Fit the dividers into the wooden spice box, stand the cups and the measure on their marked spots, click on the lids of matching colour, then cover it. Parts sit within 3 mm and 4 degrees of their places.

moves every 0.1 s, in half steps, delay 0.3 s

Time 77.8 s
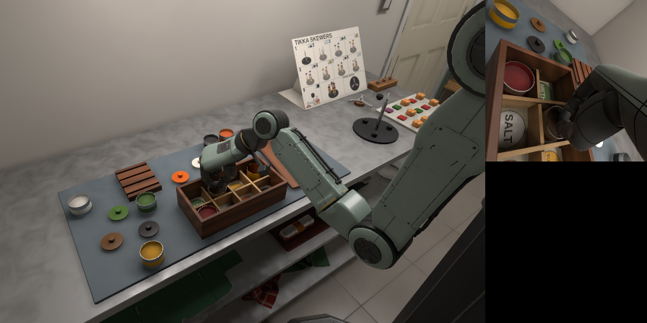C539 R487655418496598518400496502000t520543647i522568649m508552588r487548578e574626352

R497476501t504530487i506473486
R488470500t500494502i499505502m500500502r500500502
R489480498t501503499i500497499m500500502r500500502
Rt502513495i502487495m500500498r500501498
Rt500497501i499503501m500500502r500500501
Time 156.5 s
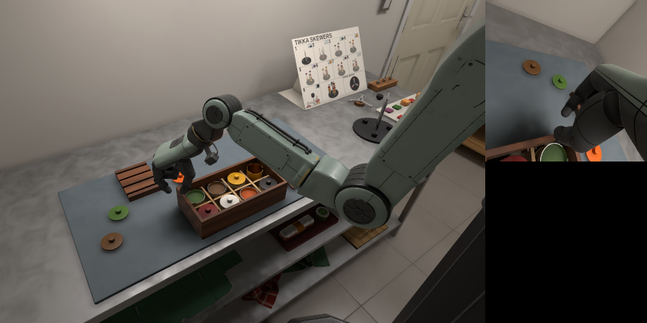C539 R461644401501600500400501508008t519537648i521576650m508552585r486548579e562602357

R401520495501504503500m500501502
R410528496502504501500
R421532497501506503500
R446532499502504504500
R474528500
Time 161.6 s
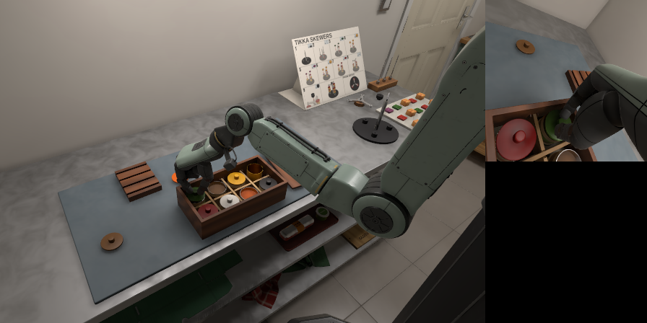C539 R473651408501600500402500519002t519541648i522570650m508554576r486552567e570603353

R500520500498500499500
hold
R501514498
R501510498
R501506498
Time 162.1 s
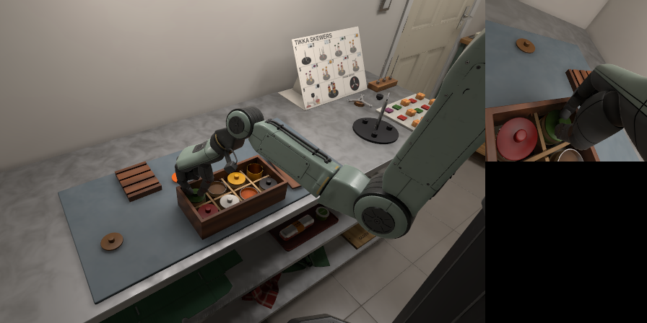C539 R473652408500600500402499519002t519541648i522570649m508554576r486552567e570603353

R501502498
hold
hold
R501500498t500503499i500497499
Rt500499500i500499500
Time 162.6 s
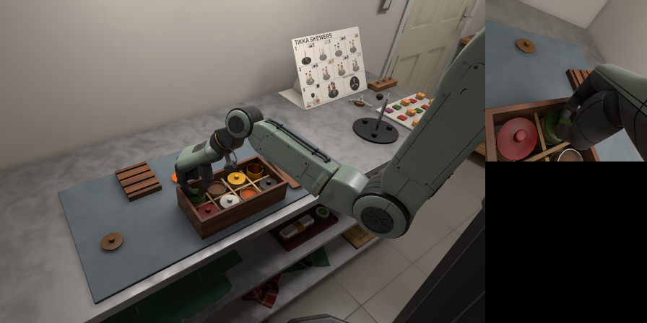C539 R473652408500600500402500519002t519541648i522570649m508554576r486552567e570603353

R500500500i500501500
Rt500499500
Rt500499500i500501500
R500498500t500501500i500499500
R500486500t501498500i500502500
R497474498i500502500
R478464486t500498500m500500501r500499501
R456460472i499502500m500499506r500498506
R435472460t500499500i499502500m500499505r500497508
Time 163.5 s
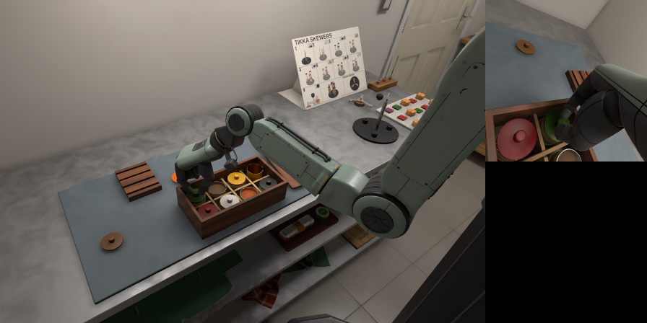C539 R473650408500600500402500519005t519539648i522572650m508554576r486552567e570603353

R423490453m500499508r500497508
R419504448i500501500m500500504r500499506
R418508447r500500505
R419512448m500500503r500500503
R421518449
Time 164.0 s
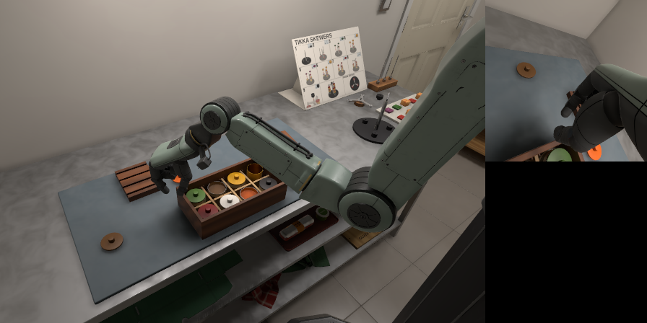C539 R457643398501600500402501519008t519537648i521575650m508553583r486548576e563602355

R421522449
R422526452m500500503
R428530456
R438534460
R458530473m500500501
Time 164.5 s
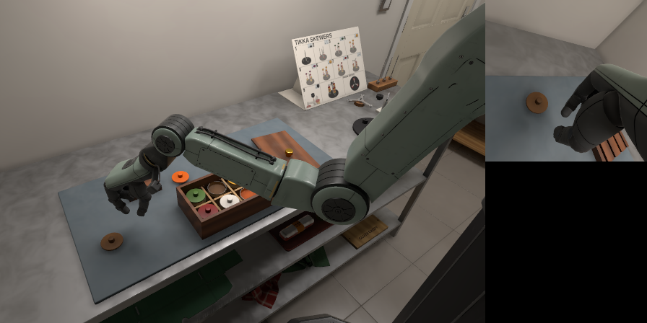C539 R435648384501600500402501519008t519537648i521576650m508553586r486548579e548599356

R480524487
R493512496
R500504500
hold
hold
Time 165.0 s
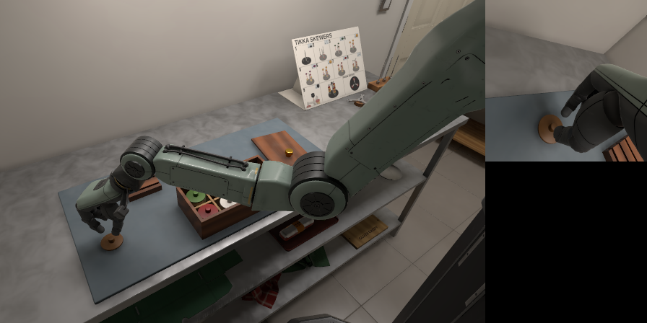C539 R423656376501600500402501519008t519537648i521576650m508552589r486548579e537594356

R500510500
R502518501
R502522501
R500524500
R500522500
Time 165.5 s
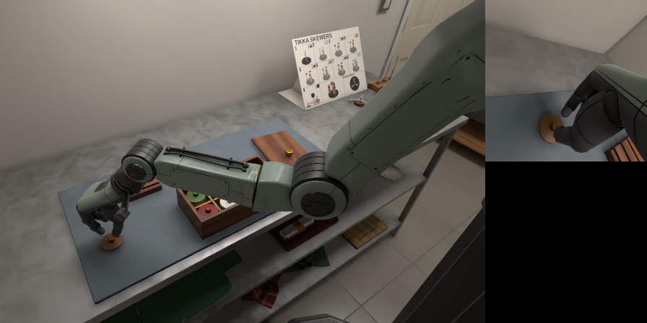C539 R423657376500600500402500519008t519537648i521576650m508552589r486548579e537594356

R500516500
R500508500
R500502500
Rt500504500i500497500
hold
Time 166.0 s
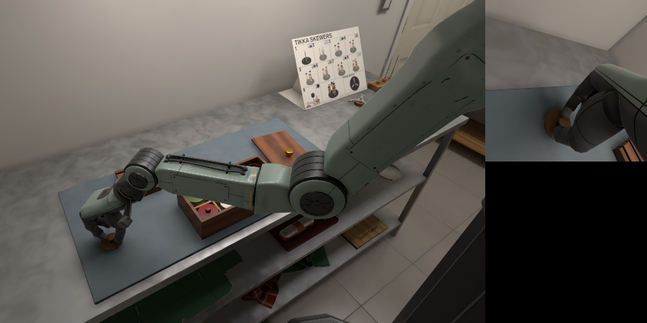C539 R423662376500600500402500519008t519537648i521576650m508552589r486548579e536594356

Ri500496500
Rt501500500i500499500
Rt501503499i501496499m500500499r500500499
R500500500t501506498i501494498m500500496r500500496
R502488501
R505470503t500506499m500500496r500500496
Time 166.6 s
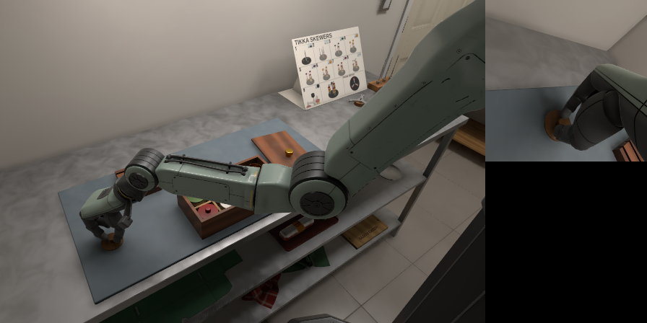C539 R423662376500600500402500519004t519539649i521573650m508552589r486548579e536594356

R527454517m500500496r500500497
R550446533m500500496r500500497
R567448543i501495499m500500496r500501497
R577456550m500500496r500501497
R581466552
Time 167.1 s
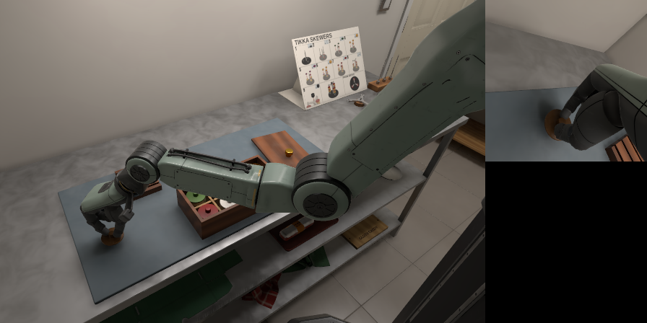C539 R424658377500600500402500519001t520541648i522571649m508553585r486548575e540595356

R581470555t501506498i501494498m500500497r500501497
R583472556m500501497r500501497
R586476555
R587480556r500502498
R587482556
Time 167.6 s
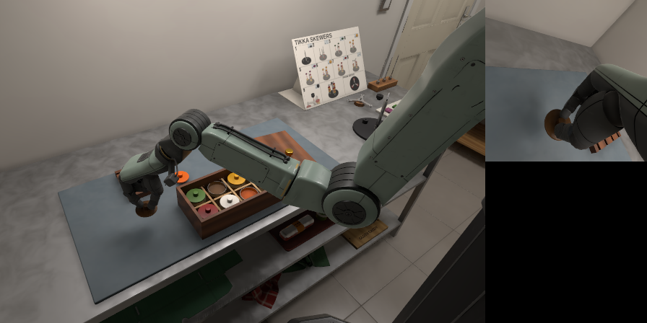C539 R446645391499600500402499519001t520542648i522571650m508553579r486550570e555601356

R586486558
R585492557
R582504553
R576512549
R552520534
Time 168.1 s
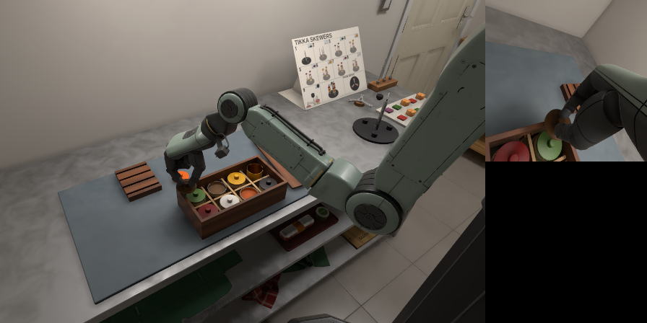C539 R470639406499600500402499519001t520542648i522570649m508554576r486552567e568603355

R526522519
R509516508
hold
hold
hold
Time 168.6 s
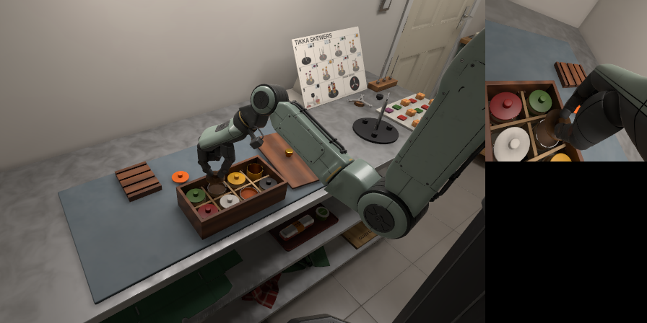C539 R487642417499600500402500519001t520542648i522570649m508554576r486552567e573604353

R503508499502500501500
R503518499502500504500
R501528498502500504500
R501532498502500504500
R500528500
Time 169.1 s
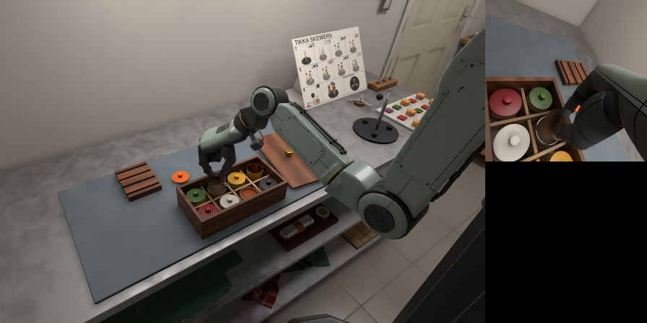C539 R487644417500600500402500519001t520542648i522570649m508554576r486552567e573604353

R502522501
R500518500
R500516500
R501518498
R501524498
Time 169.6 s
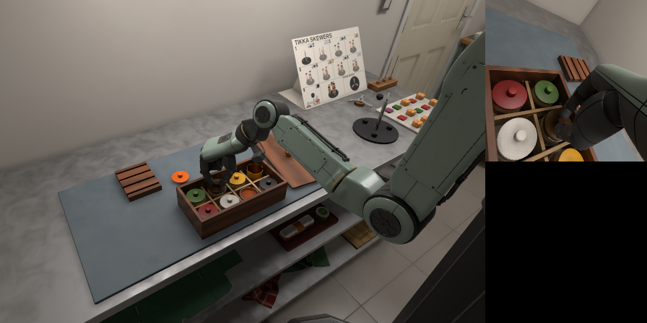C539 R488651417497600502402497519001t520542648i522570649m508554576r486552567e575604350

hold
hold
R498518499
R498514499
R500510500
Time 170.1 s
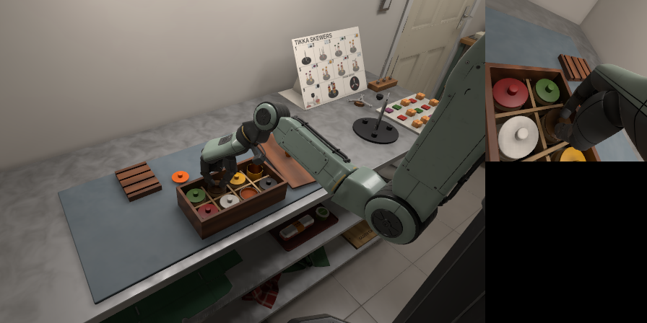C539 R488652417497600502402497519001t520542647i522571649m508554576r486552567e575604351

R500506500
hold
hold
R500504500t500503499i500497499
Rt500501500i500501500
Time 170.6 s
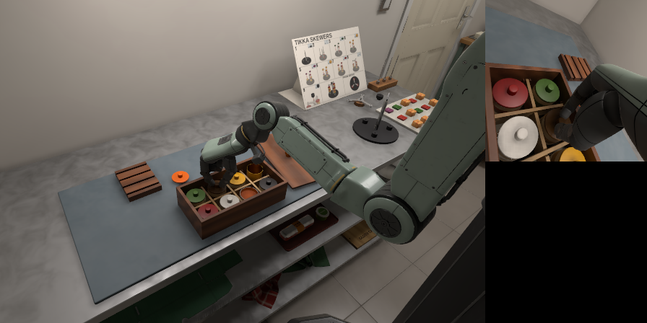C539 R488652417498600502402497519002t520542648i522571649m508554576r486552567e575604351

Rt500499500
Rt500499500i500501500
hold
R501502498
R501490498t500498500i500501500
R496476502
R479460515m500500501r500500501
R459456526498498499500t500499500i500502500m500501504r500498505
R440476542499496497500t499498501i499502501m500500506r500499506
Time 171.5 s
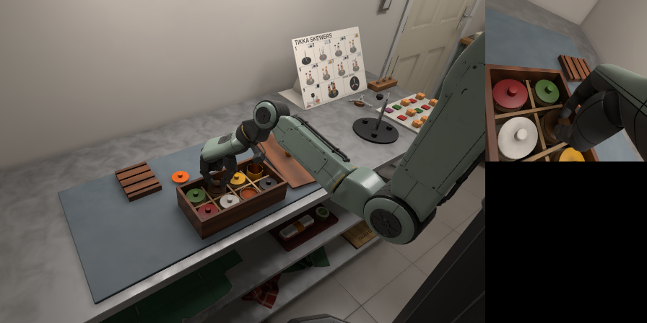C539 R488650417497600502402497519004t520540648i522573649m508554576r486552567e575604350

R425500554499494497500m499499509r500499506
R421516556498494499500r500499506
R423526553498496499500i500501500m499501504r500499505
R432536546500496500500m500500503r500498505
R443540540500496500500
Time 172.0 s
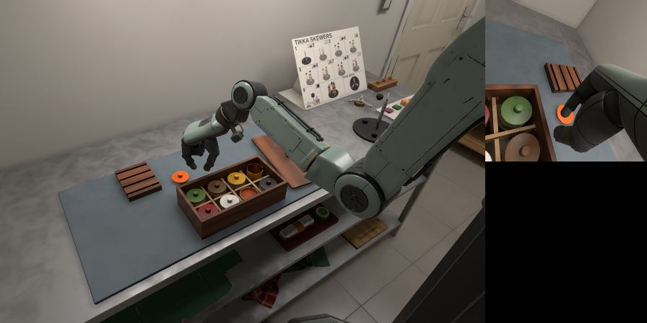C539 R473645428499600501401499515008t519537648i521575650m508553584r486551573e564601363

R462536525m500499503
R482528512
R495516504
hold
hold
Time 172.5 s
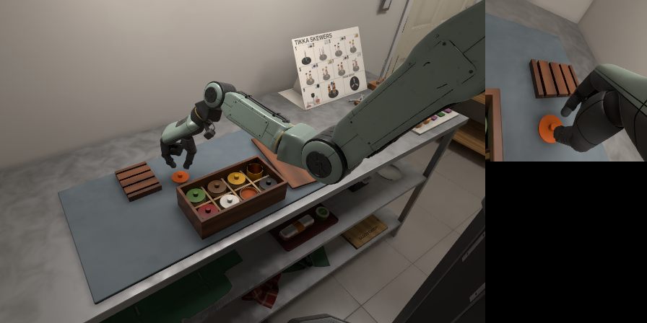C539 R458655438501600499401501512008t519537649i521576650m508553589r486548579e548594378

hold
R500510500
R500518500
R501522498
R501524498
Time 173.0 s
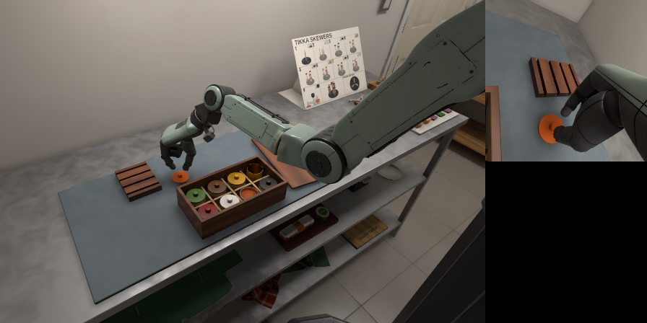C539 R457656438500600500401500513008t519537649i521576650m508553589r486548579e548593378

R500522500
R500516500
R500508500
R501504498t500501500i499498500
Rt500505500i500495500
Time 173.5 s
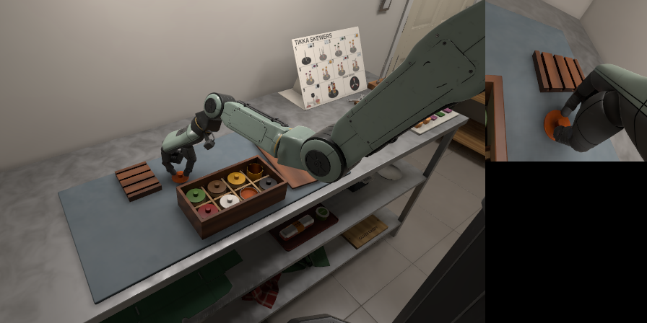C539 R457662438500600500401500513008t519537649i521576650m508553589r486548579e547593378

hold
R500502500501500498500t500502500
Rt501505498i501494498m500500498r500500498
Rt501507498i501493498m500500496r500500496
R500500500i501494498
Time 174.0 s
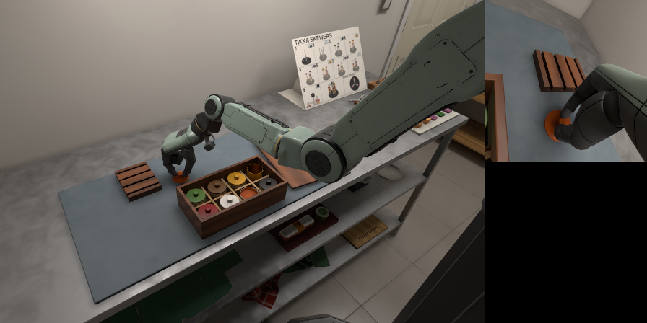C539 R457662438500600500401500513004t519540649i521573651m508553589r486548579e548593378

R500488500t501507498i501494498m500500496r500500496
R503470499m500500496r500500497
R514446493i501494498r500500497
R530428486500498500500m500500496r500501497
R551430476500496500500
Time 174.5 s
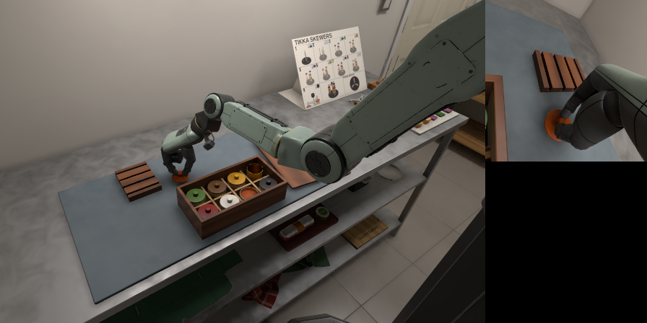C539 R458661438500600500401500513001t520542648i522570650m508553585r486548575e548593378

R569440466500496500500m500500496r500501497
R580456461498496499500
R585468460498494499500m500500497r500501497
R588478457498494499500m500501497
R590486456497494498500
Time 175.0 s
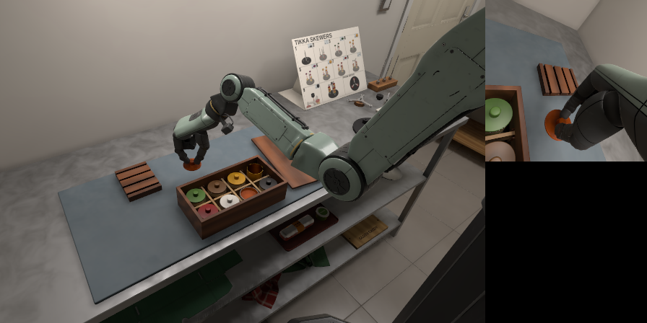C539 R468645433499600501401499511001t520542648i522570650m508553580r486549571e557598371

R593494455498494496500r500502499
R590500456499494497500
R587508458498494499500
R579516463
R555520474499496497500
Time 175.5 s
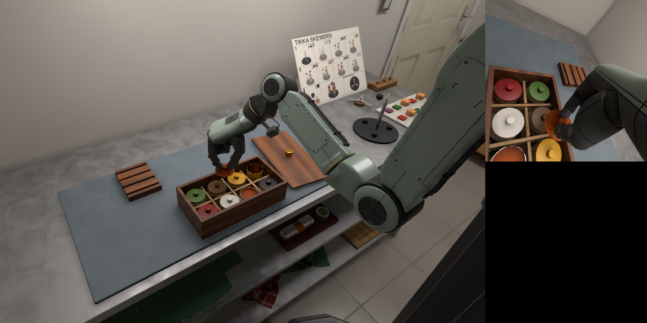C539 R495639420499600501400499505002t520542648i522570650m508554576r486551567e572603356

R529520485
R510514495
hold
R500502500498500499500
hold
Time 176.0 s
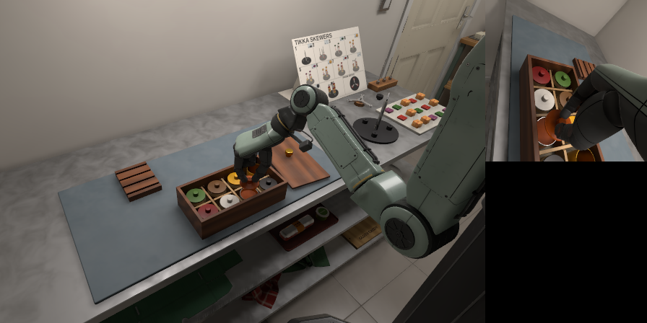C539 R510643412499600501400499502002t520542648i522570650m508554576r486552567e581604343

hold
R503508499
R503518499
R503526499
R501530498
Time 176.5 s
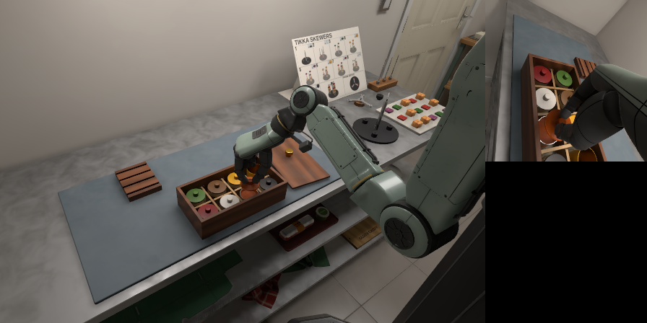C539 R510643412500600500400500502002t520542648i522570650m508554576r486552567e581604343

R501526498
R500520500
R500516500
R500514500
R500514500
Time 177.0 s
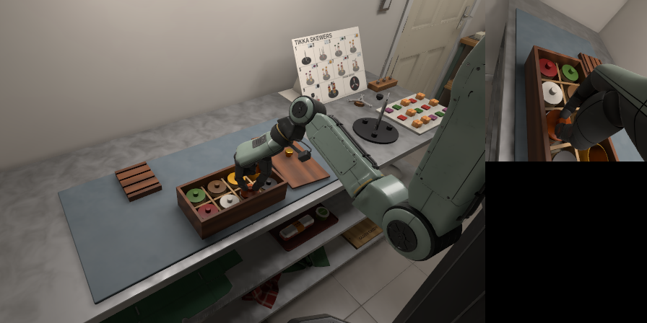C539 R511650412500600500400500502002t520542648i522570650m508554576r486552567e582604342

R500518500
R500518500
hold
R502512501
R502508501
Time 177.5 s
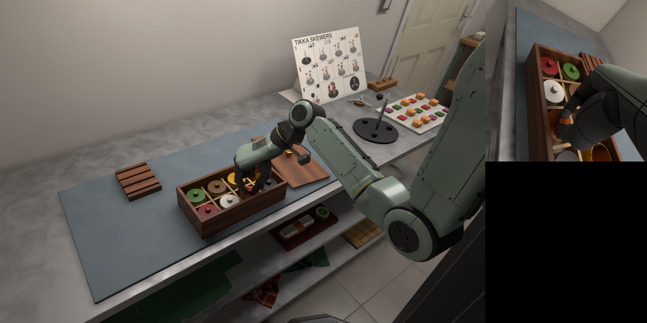C539 R511652412499600500400499502002t520541648i522570649m508554576r486552567e582604341

R500504500
R500500500
hold
hold
R500498500t500505499i500495499
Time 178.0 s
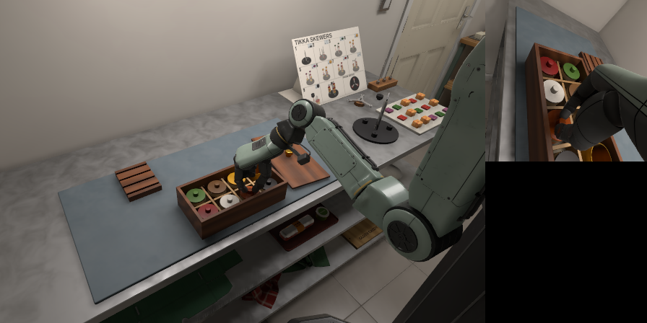C539 R511652412500600500400500502002t520541648i522570649m508554576r486552567e582604341

Rt500502500i500498500
Rt500499500i500500499
Ri500501500
Rt500499500
R500496500i500501500
R500484500
R500472500
R500466500t501499500i500502500m500499505r500498504
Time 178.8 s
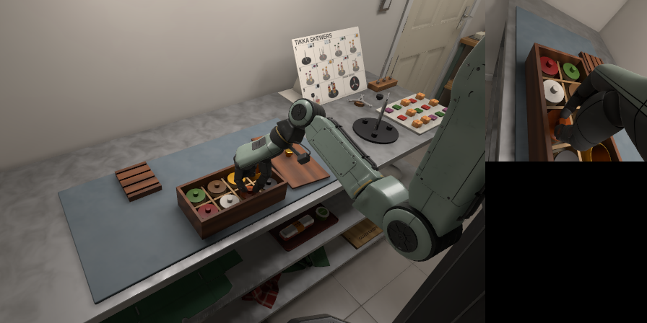C539 R511652412500600500400500502004t519540648i521572650m508554576r486552567e582604341

R500470500t500499500r500497508
R500482500t500498500i499502500m500499509r500497508
Rm500500506r500498508
Ri499501500m500501505
Rm500500503
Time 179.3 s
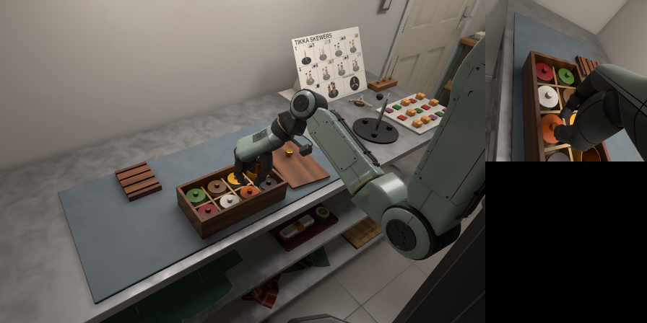C539 R511645412500600500400500502005t520539648i522573649m508553579r486550571e581604342

Ri500501501m500499504
Rt500494501i500508502m500499506r500500501
Rt500479503i499524503m499502524
Rt500463502i505536502m497526551
Rt500458498i509538498m497560555
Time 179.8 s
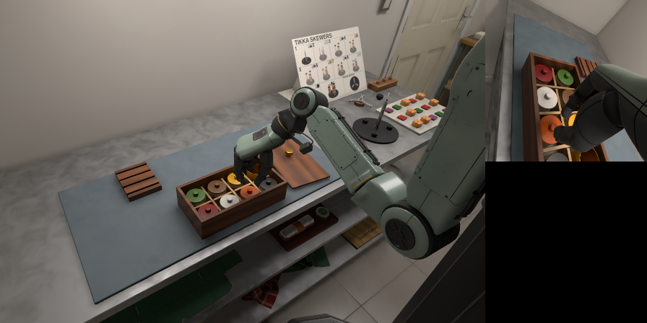C539 R511644412500600500400500502007t519537648i521575650m508553587r486548579e581604342

Rt500468496i509527496m501569537
Ri506515497m503543512
Rm503523500
hold
hold
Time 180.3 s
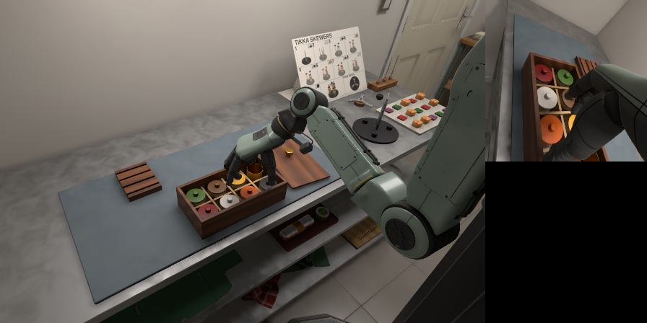C539 R511644412500600500400500502099t519493649i528619651m505603649r486548579e581604342

R508498513t500506501i500499500m500497500
R515498524t500510501i500496500m500492500
R522498533500502500500t500512501i500493500m500489500
R526500541t500512500i500493499m500489500
R527500543t500511500i500494498m500489500
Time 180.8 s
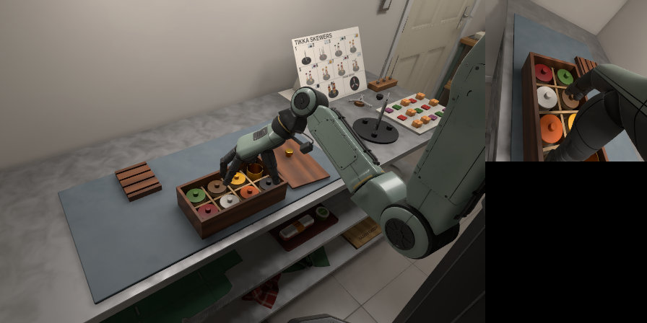C539 R512644413500600500400500502115t519488648i531624650m508625650r486548580e581604343

R527498543t500511500i500493499m500489500
R526498541501502498500t500511500i501492500m500489500
R526500541t500511500i501490500m500489500
R528500542t500511500i500489500m500489500
R527500543500502500500t500510500i500489500m500488500
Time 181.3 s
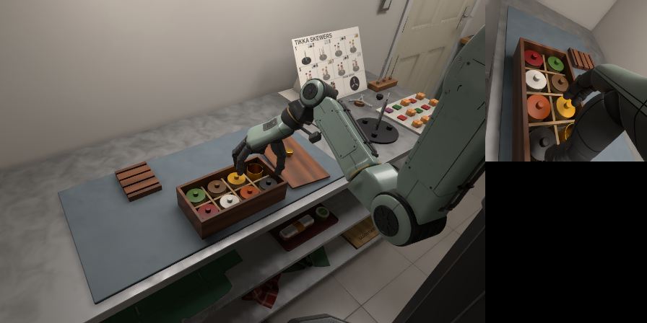C539 R518644423500600500400500503087t519505649i530612650m508609650r486548580e578604349

R527502543t500509500i500489500m500488500
R528502542t500508500i500489500m500489500
R528500542501502498500t500508500i500489500m500496500
R526502541t500502500i500495500m500496500
R525502542t500502500i500495500
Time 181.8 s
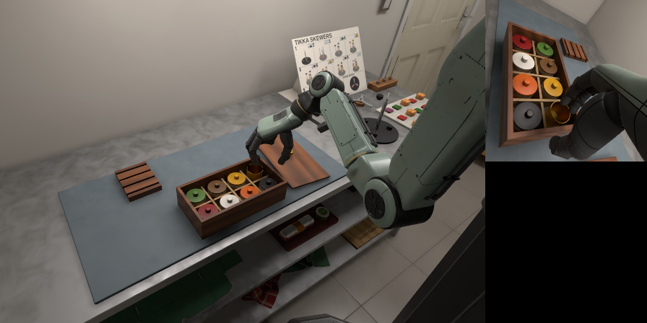C539 R526644436499600500400500505051t519522649i531595650m508590650r486548580e577603357

R527504543500502500500i500499500m500499500
R528504542t500505499i500497499m500498499r500501498
R528504542t500502500i500498500m501500500r500500501
R526506541501502498500t500502500m500499500r501500500
R526508541t500499501i500501501m500501501r500500501
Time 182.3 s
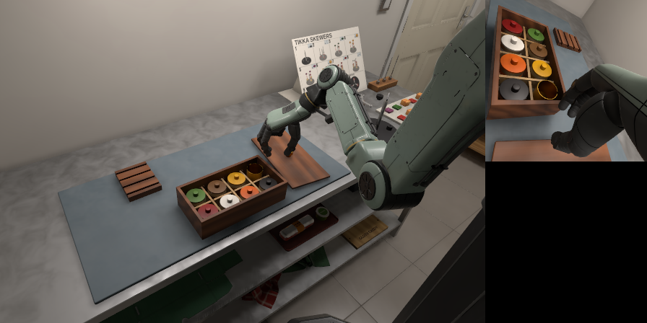C539 R534645447500600500400500506037t519528649i531584650m508583650r486548580e576602367

R526510541t500499500i500500501
R526512541i499500500
R524516540500502500500i500499500
R524520537
R517524525
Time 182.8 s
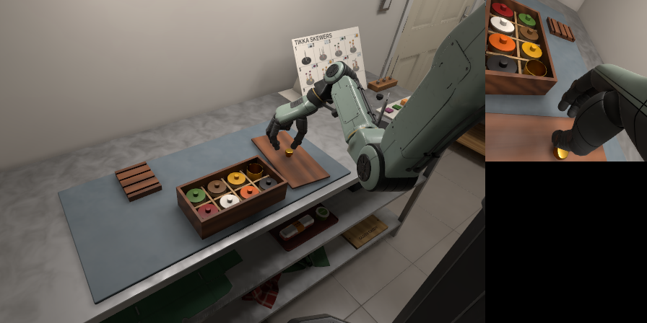C539 R541647459500600500400500507034t519530649i531583650m508583650r487549579e577599377

R509524515
R503516507
hold
hold
R500508500
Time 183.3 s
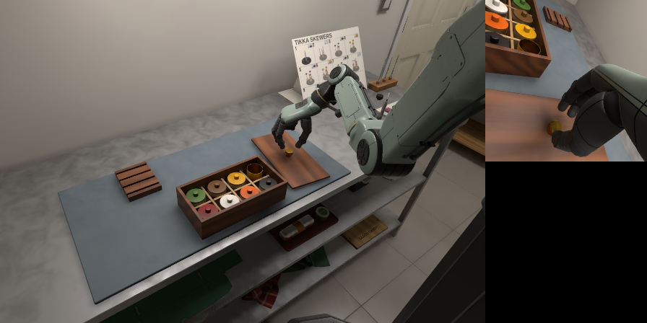C539 R547653467500600499400500508034t519529648i531582650m508583650r486549580e579596385

R498518499
R498522499
R498522499
R500520500
R500518500
